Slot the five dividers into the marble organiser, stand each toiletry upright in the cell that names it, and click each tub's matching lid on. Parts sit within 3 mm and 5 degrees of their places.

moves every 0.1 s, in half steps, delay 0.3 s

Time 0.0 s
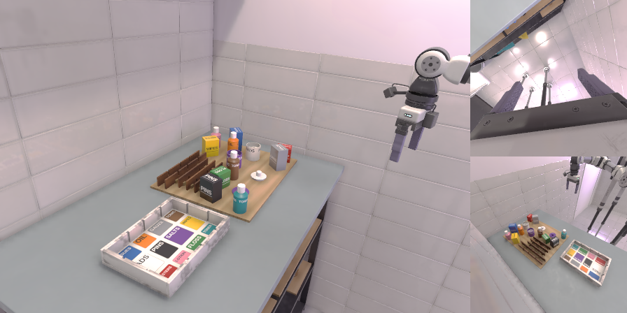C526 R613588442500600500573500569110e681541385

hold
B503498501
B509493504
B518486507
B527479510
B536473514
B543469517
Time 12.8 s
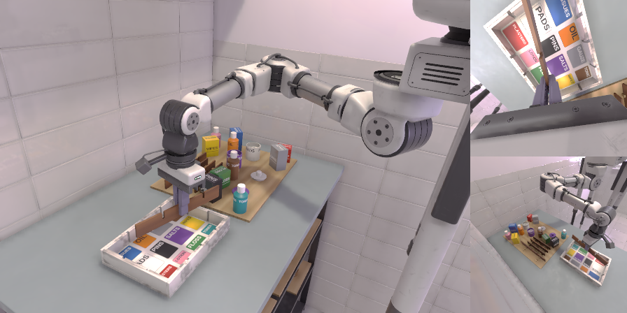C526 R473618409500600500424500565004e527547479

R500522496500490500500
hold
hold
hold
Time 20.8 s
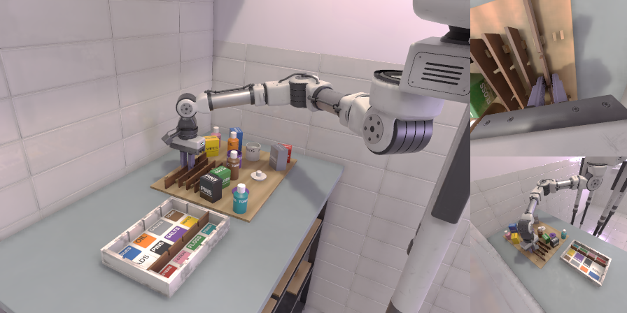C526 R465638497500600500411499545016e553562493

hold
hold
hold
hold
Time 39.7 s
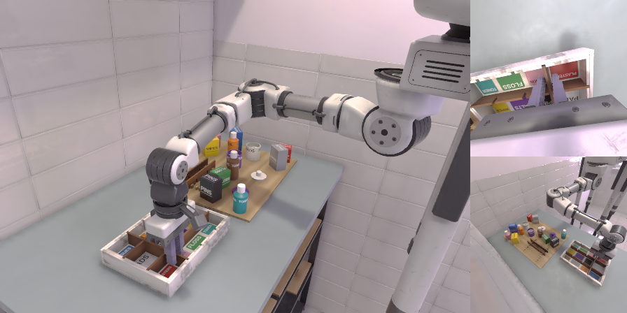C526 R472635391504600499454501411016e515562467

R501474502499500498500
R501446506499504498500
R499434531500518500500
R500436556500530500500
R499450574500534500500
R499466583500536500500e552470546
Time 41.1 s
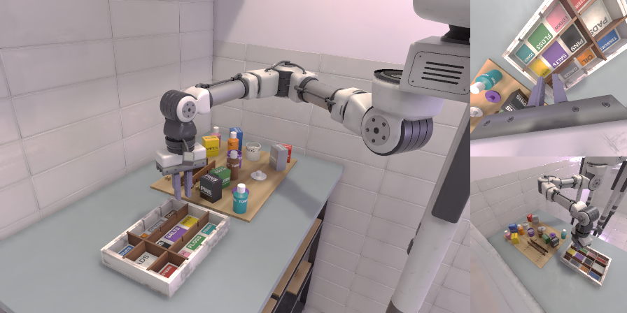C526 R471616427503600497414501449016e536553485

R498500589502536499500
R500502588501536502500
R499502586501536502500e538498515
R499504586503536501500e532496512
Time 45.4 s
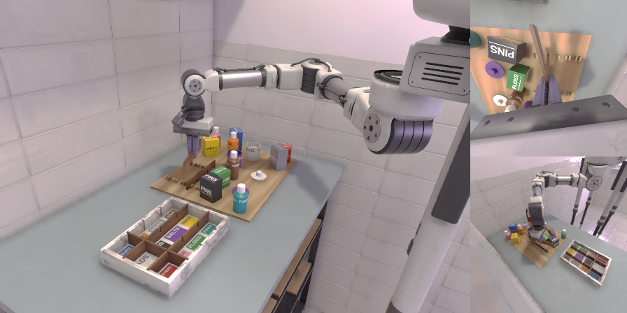C526 R472616479499600500401499514004e560552495

R502498439500462500500
R502498439499462498500
R503500436499462498500
R504502435500462500500
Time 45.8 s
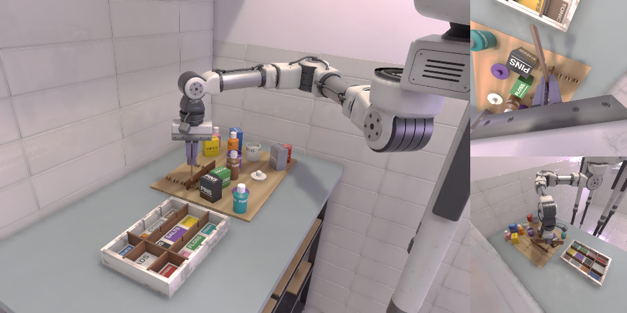C526 R472615465499600501401499485004e557550494

R503504436498462501500
R502504439498462501500e473500490
R501506437500462500500e471500489
R504510438500462500500e470502487
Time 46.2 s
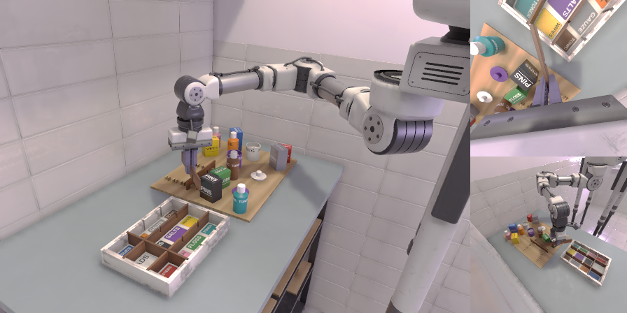C526 R473614452499600500409500458004e552551493

R505516437500462500500e469506486
R502520439500462500500
R503528441498462501500
R501538446498464501500
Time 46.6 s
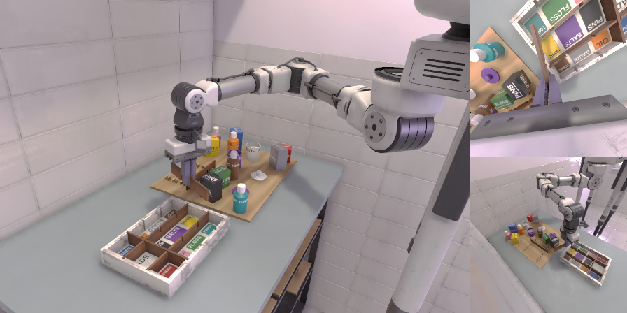C526 R473616438499600500425499434004e546551491

R501544465500472500500
R501542481500482500500
R501526495500492500500
hold
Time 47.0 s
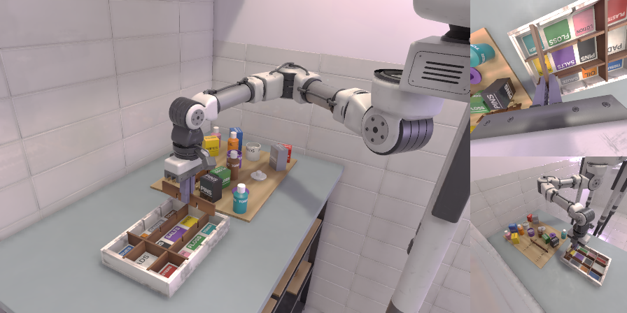C526 R474622426499600499446499416004e539555487

R500502500
hold
R500500500
hold
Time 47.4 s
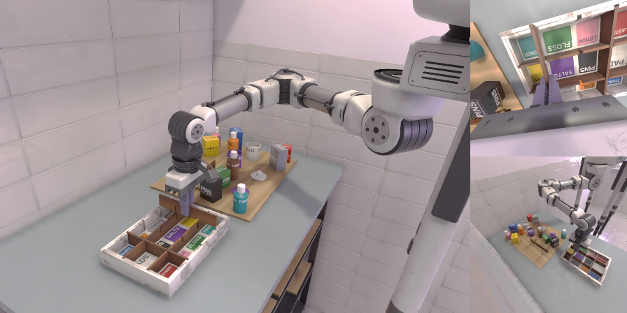C526 R474628424499600499454499411004e538558486

R500500500
R497506499
R497510499502498499500
R500510500e493494495
R500508500
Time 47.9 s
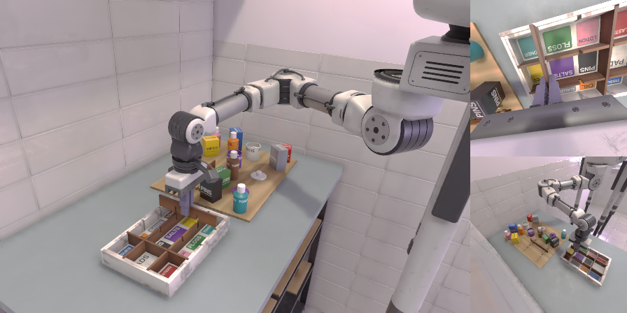C526 R474628424499600499453499411004e538558486

R500510500
R500512500
R500512500
R500512500
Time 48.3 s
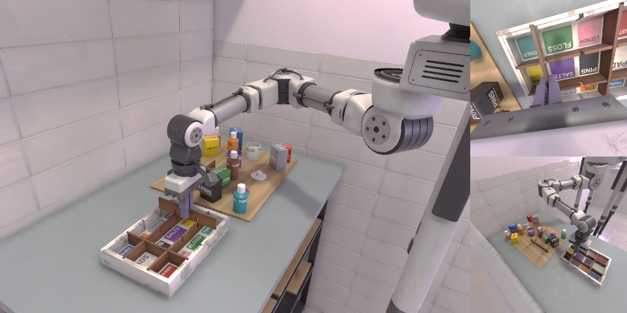C526 R474630423500600500454500411004e537558486

R500512500
R500510500
R500510500
R500512500
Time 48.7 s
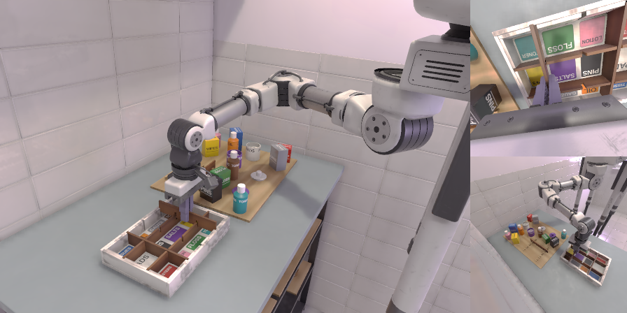C526 R474632423500600500454500411004e536560486

R500512500
R500512500
R500512500
R500512500
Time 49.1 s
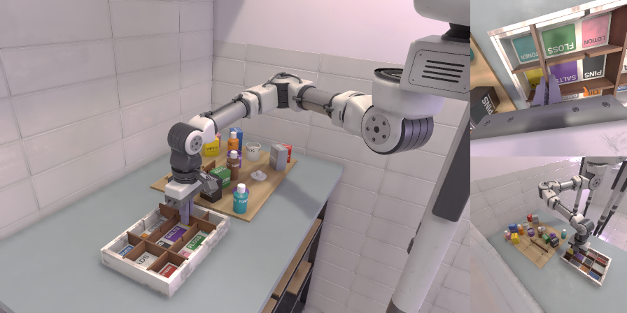C526 R474635423500600500454500411004e536561485

R500510500
R500508500
R500500500
hold
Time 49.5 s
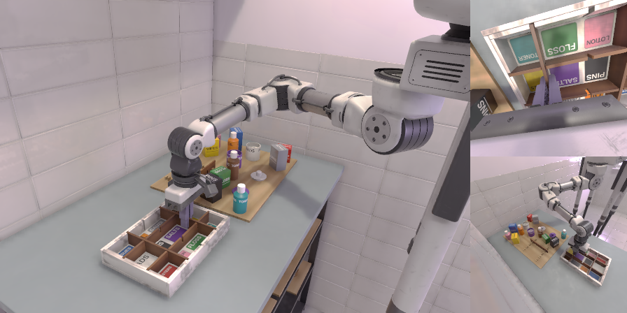C526 R474638423500600500454500411004e536562485

hold
hold
hold
hold
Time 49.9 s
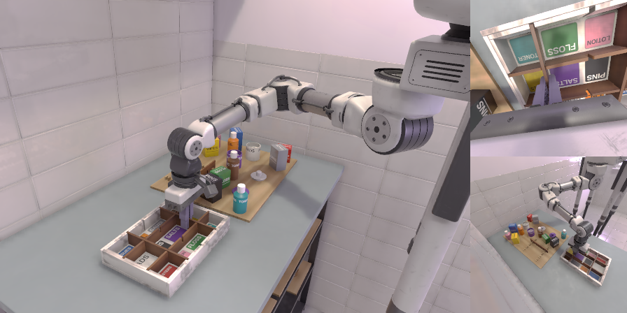C526 R474638423500600500454500411004e536563485

R500500500500500500512
hold
hold
hold
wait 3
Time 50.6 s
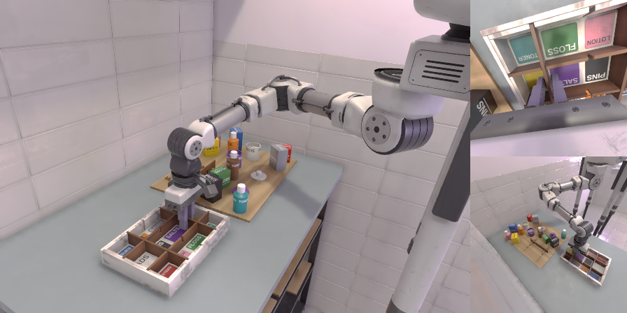C526 R474638423500600500454500411016e536563485

hold
R500470500
R501442502500504500500
R501426513500516500500
R503428529500528500500
R502442543500534500500
R503462549500536500500e532472516
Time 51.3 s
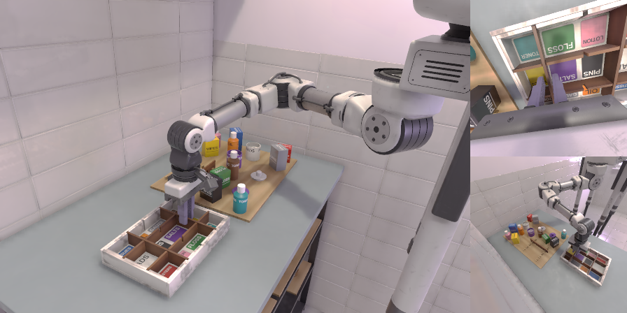C526 R474631424500600500453500412016e537560486

R504474555500538500500e534474515
R503482558500538500500
R502486559500538500500
R503490558500536500500
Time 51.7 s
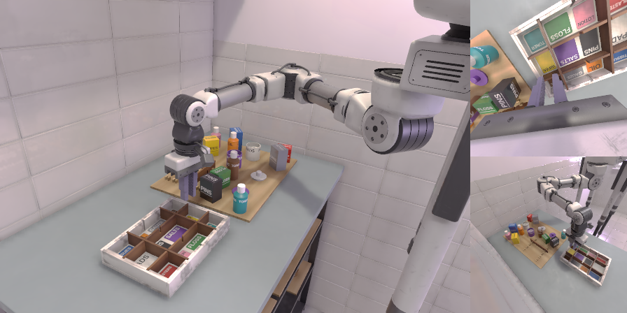C526 R474619432499600500434500425016e543554489

R505494557500536500500
R503496558500536500500
R503498558500536500500e526494508
R503500558500538500500e528492509
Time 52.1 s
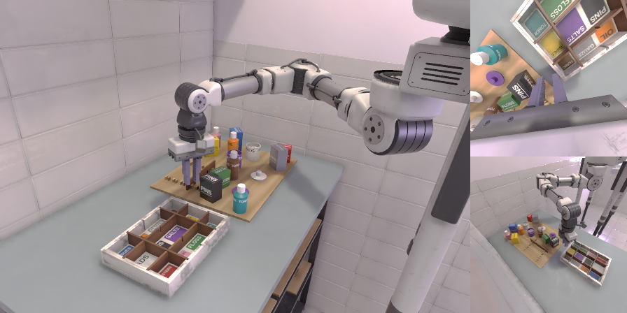C526 R475616444499600500416499446016e550552492

R504502560500538500500
R503504558502536499500
R502502559502536499500
R503504558500536500500
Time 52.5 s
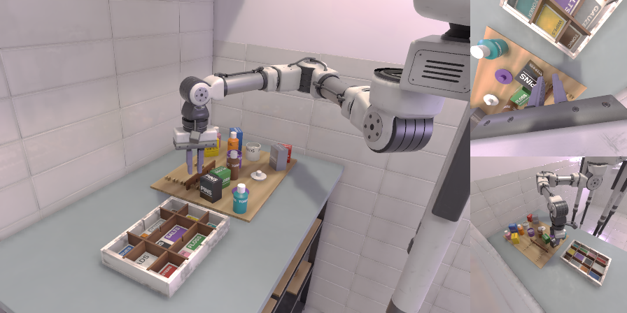C526 R476615457499600500404499471016e557551495

R503506558500536500500
R503510558500536500500e518498503
R503514558500538500500
R505518557501538502500
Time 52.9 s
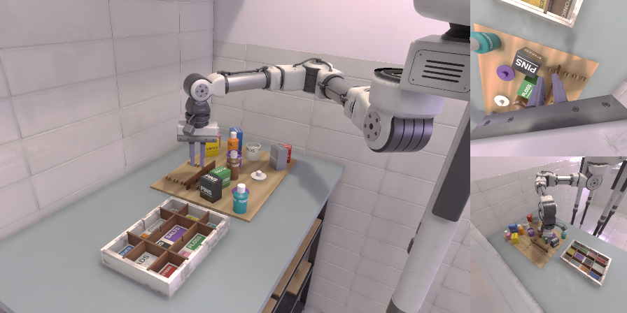C526 R477616469500600500400500498016e562552496

R503530554501536502500
R503542549500534500500
R503544533502526499500
R502540515502518499500
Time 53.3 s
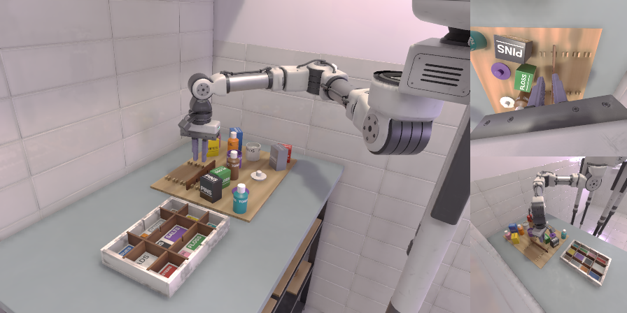C526 R477619482500600500403500526016e565553497

R500526504e499508503
hold
hold
hold
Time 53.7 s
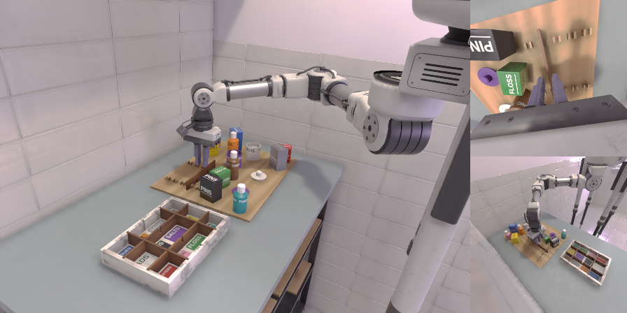C526 R478628489500600501411500545016e566558497

R500520500
R502540499498500501500
R502546499
R500536500
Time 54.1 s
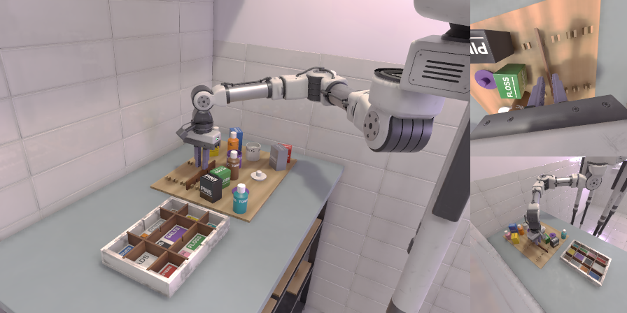C526 R478629489500600501411500545016e566558497

R500520500
hold
hold
R500500500
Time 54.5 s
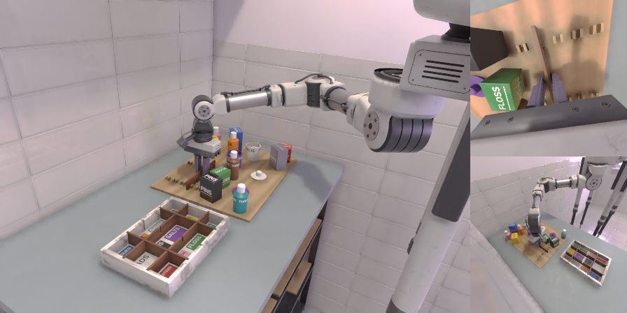C526 R478637489500600500411500545016e566563497

R500500500500500500484
hold
hold
hold
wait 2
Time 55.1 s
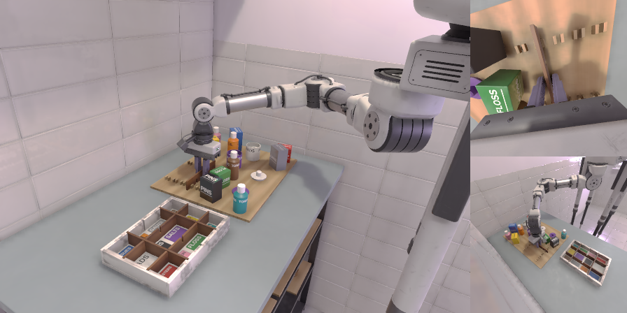C526 R478638489500600500411500545014e566564497

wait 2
R500470500e501478502
R499438498500498500500e504460502
R499414491500492500500
R497412479500484500500
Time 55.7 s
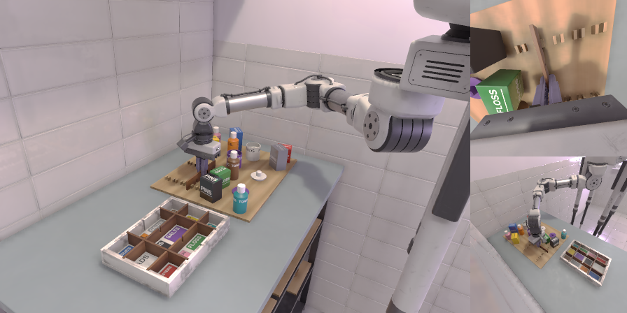C526 R478638489500600500411500545004e566564497

R492434458499474498500
R490460439499466498500e484476496
R490476430500462500500e478480494
R490484427500460500500
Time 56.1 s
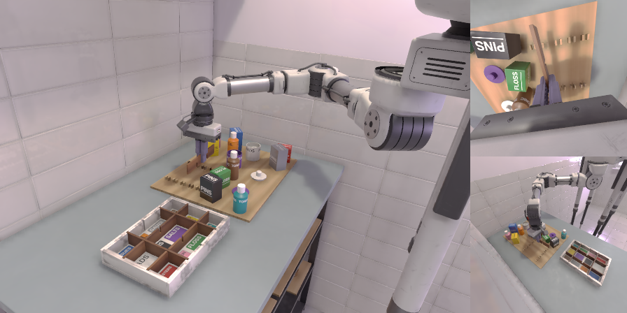C526 R478620486499600500407499538004e567555497

R489488428500462500500
R489494428500462500500
R489496428500462500500
R490498427500462500500e464496489
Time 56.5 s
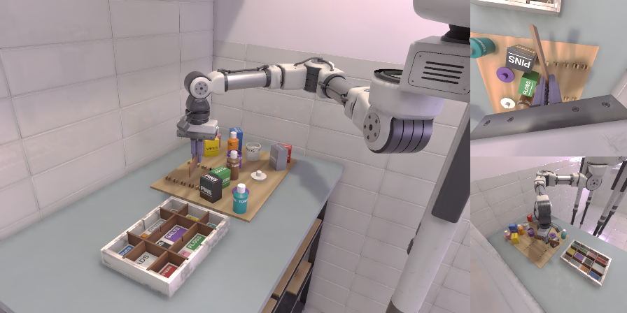C526 R475615471500600500401500510004e562551496

R490498427499462498500e460494486
R489498428497462499500e459496484
R488500426498460501500
R490500427500460500500
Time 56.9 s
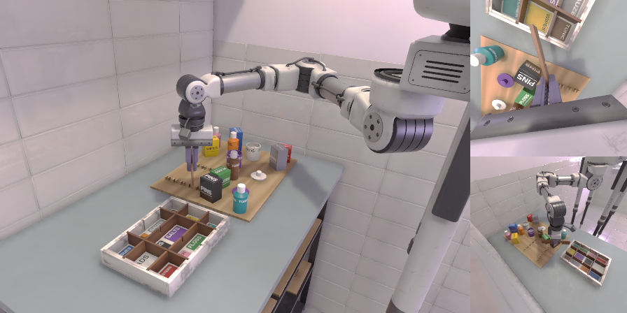C526 R473614455500600501402500482004e555551494

R490504427500462500500
R489506428500462500500
R489506428500462500500e454502476
R490508427500462500500e452500472
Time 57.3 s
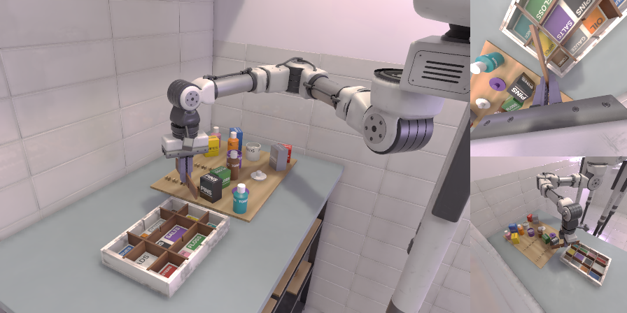C526 R471614440500600500411500454004e546551490

R490514427498462501500e454508471
R490520430498462501500e455510470
R489530433501462502500
R490538439501464502500
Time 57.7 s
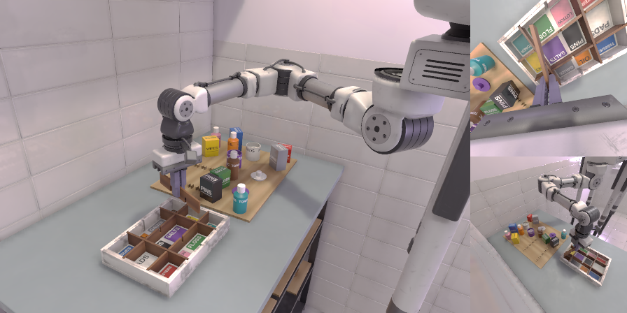C526 R468616424500600500428500431004e536552485

R494544457500472500500
R497542479498482501500
R499526491
R501510497500498500500
